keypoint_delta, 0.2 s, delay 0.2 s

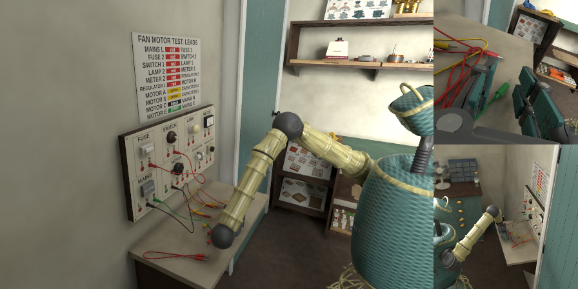R 104 681 945, 31 29 90, 94 1 -33, 34. Base. Camera 1500, 1 34 94, 100 -2 0

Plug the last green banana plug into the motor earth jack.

R502511508501501501501501501 B500500500
